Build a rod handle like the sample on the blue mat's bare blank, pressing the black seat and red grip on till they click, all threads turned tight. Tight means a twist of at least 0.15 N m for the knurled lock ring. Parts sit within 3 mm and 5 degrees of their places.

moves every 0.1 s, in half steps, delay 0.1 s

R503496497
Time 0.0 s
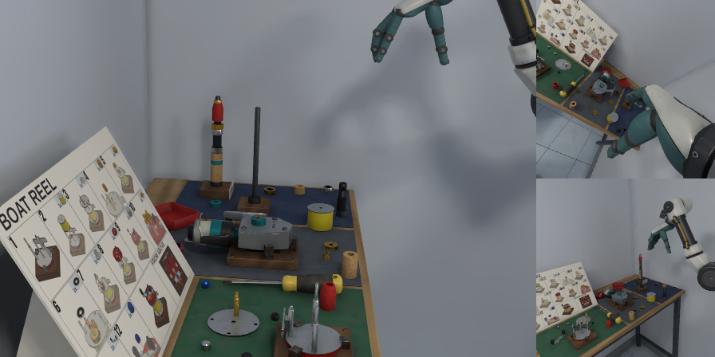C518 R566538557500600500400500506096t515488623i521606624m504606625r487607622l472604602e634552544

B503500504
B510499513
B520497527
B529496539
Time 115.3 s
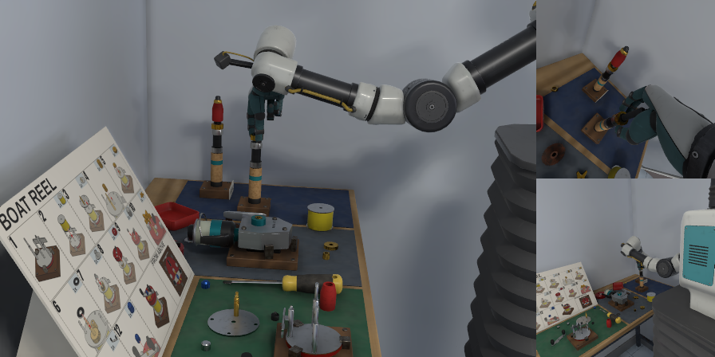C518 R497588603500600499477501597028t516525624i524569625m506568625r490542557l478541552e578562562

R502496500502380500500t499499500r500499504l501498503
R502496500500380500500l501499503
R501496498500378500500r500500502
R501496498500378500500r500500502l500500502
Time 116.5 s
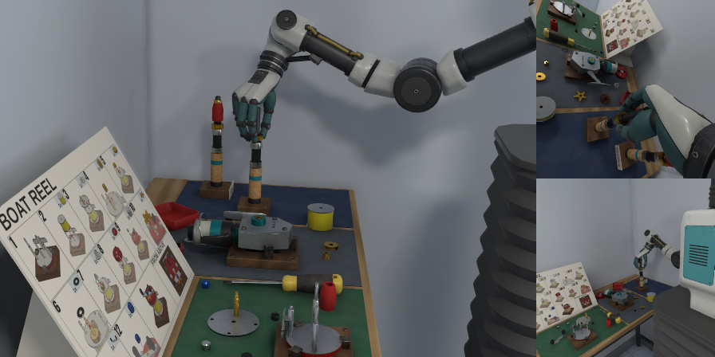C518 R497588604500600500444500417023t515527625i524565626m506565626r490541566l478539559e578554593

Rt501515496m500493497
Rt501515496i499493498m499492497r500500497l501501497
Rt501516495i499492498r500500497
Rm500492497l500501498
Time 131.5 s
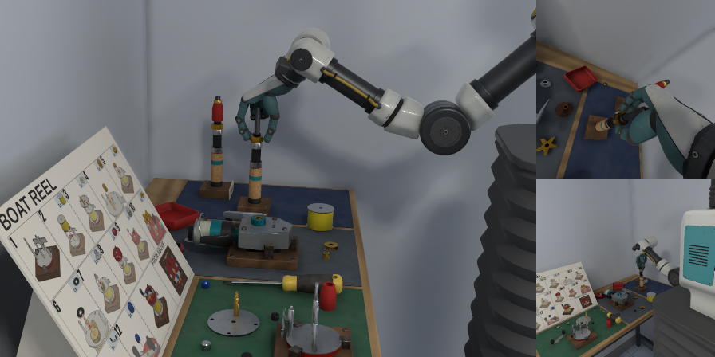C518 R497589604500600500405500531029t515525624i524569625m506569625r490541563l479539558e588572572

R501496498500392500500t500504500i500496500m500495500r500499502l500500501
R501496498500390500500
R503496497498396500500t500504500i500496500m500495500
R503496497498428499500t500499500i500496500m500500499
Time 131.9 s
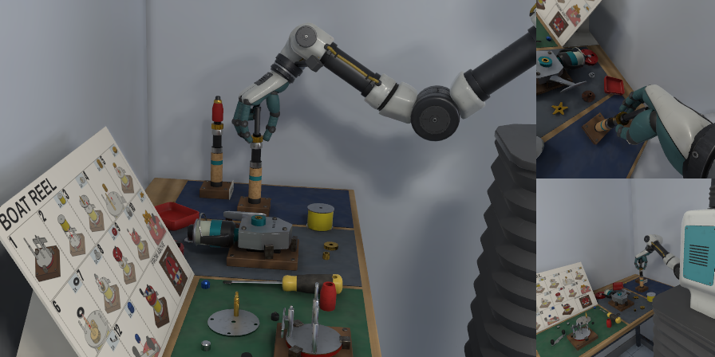C518 R497589604500600501409501458024t515527624i524567625m506566626r490541566l479539560e587567587

R503496497498472499500t500502500i500499500m500498499
R503496497500530500500t500509498i499497499m500495498r500500498l500500498
R504496499500576500500t501513497i499497499m500494498r500500497l501500497
R503496497500602500500t501510497
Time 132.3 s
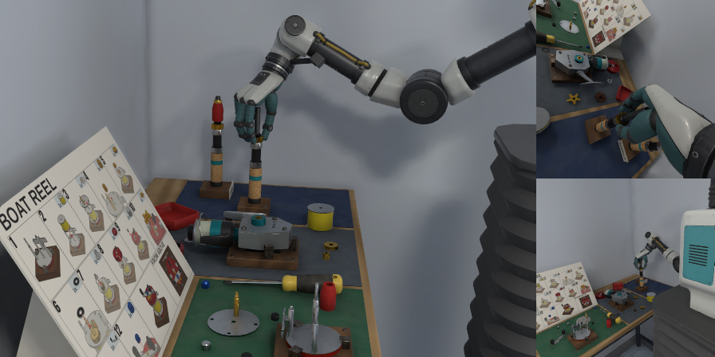C518 R497589604500600500422500437023t515528624i524565625m506566625r490541566l479539559e584562591

R501496498500608500500t501510497i499496499m500493498r500500497l501501497
R501496498500608500500t501511497i499494498m500492497r500500497
R502496500502608500500t501513497i499493498m499491497r500500497l500500498
R502496500502610500500t502514496m499490497r500500497l500500498
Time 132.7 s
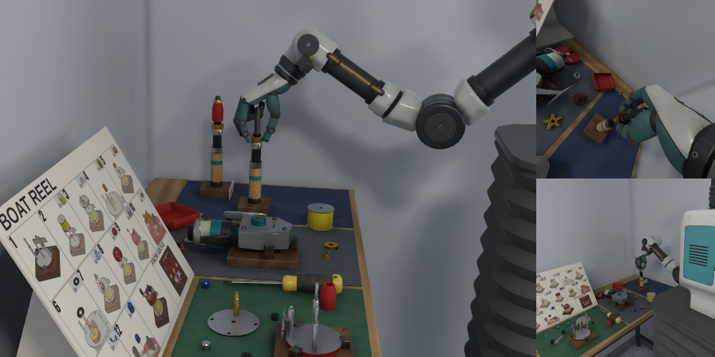C518 R497589603500600499400500494022t515529624i524566625m507566625r490541562l479540556e589572579

R504496499502610500500t501512496i499494498m499492497l500500498
R504496499502610500500t500509498i499495499m500494498r500501497l500501498
R502494500502608500500l500501498
R502494500502608500500t499511497i499494498m500493497
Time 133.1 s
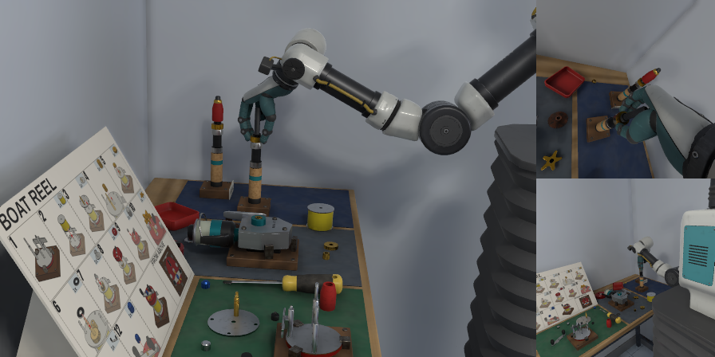C518 R497589603500600499429501571021t516530624i524566625m506565625r490541558l479540553e586570565

R502494500502608500500t499510497i499495498m500494498r499501499l500501499
R504494499502600500500t499511497
R504494499500588500500t499513496i499494499m500494498r499501499
R504494499500574500500t499510497i499496499m500495498
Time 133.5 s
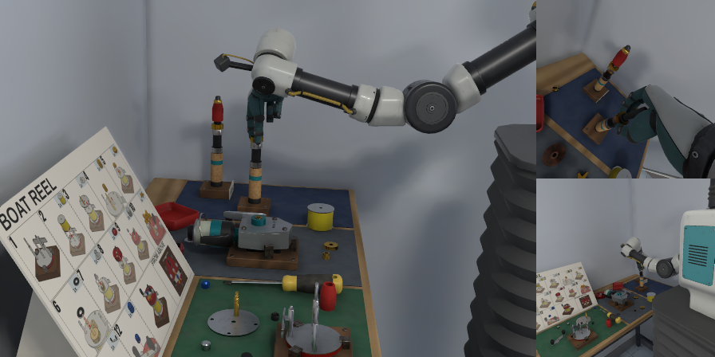C518 R497589603500600500493500600021t516529624i524565625m506565625r490542557l478541551e576558562

R504494499500546500500t500503500i500499500m500499500
Rt500499500i500502500m500501500r500499500
Rt500497500i500503500m500503500
hold
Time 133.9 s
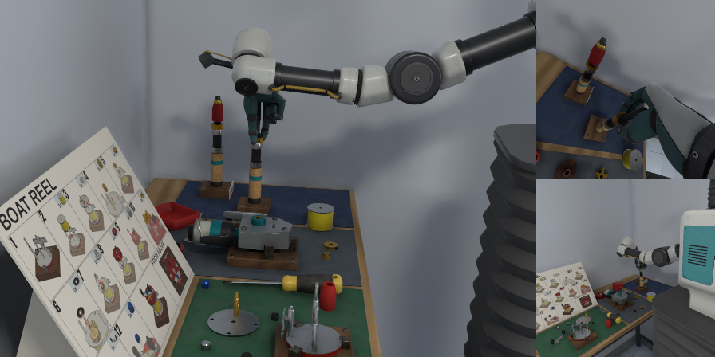C518 R497589604500600500527500596024t516527625i524566625m506565625r490542556l478541551e569547563

Ri500500499
Ri500499500
R501498498m500501500r500500502l500499501
hold
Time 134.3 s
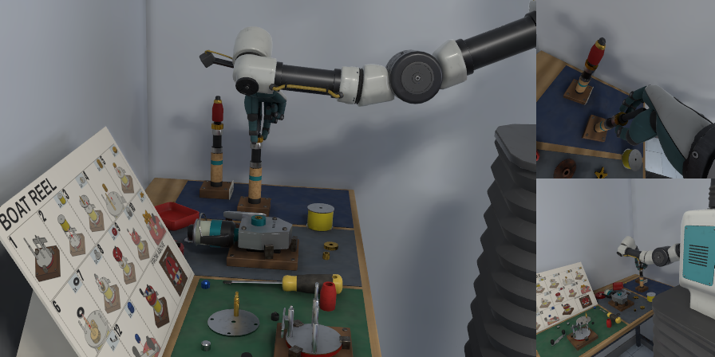C518 R497589604500600500527500596028t516525624i524567625m506568625r490541556l478541551e569547563

R503496497500494500500i500501500l501499502
R501496498500468500500m500501500r500500502l501499504
R501496498500440500500i500502500l500499503
R503496497500420502500t499499500r500499506
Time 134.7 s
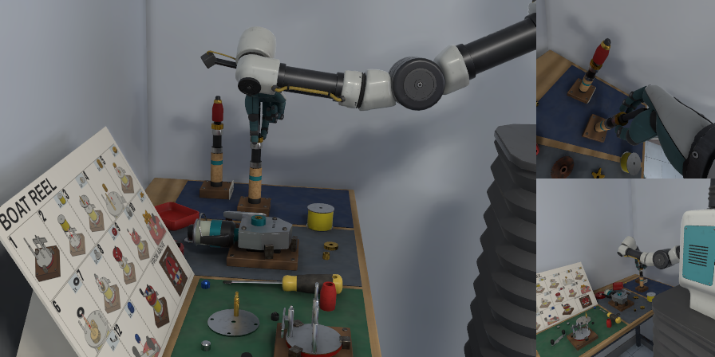C518 R497589604501600500514500599029t516525624i524568625m507569625r490541559l478540555e571550563

R503496497500408502500l500500502
R503498497500398500500r500500504
R502496500502396500500r500500502l501500502
R502496500502394501500l501500502
